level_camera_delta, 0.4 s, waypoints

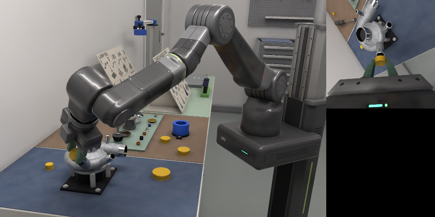R -212 364 753, -29 86 42, 61 50 -61, 32. Camera 507, 1 30 95, 100 -2 0

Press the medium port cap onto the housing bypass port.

R504514514500500500468
